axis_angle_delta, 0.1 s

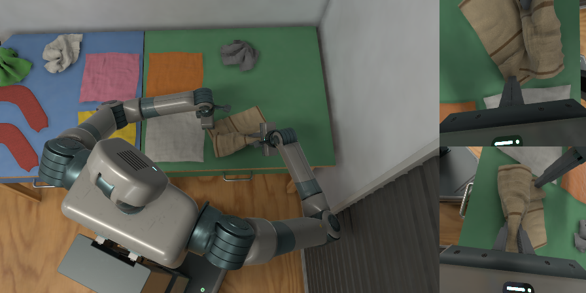R 554 -145 848, 13 47 -87, 80 48 37, 22. L 542 37 834, 5 -10 -99, -90 -43 0, 0. Base. Camera -28 -256 2357, 31 14 -94, 43 -91 1

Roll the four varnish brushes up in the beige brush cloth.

right position: 0.0 0.0 -0.1; rotation: -0.08 0.98 0.20 0.1; gripper: 1.8
left position: 1.9 0.1 -0.2; rotation: 0.01 0.00 -1.00 5.9; gripper: 0.5
base: 0.0 0.0 0.0
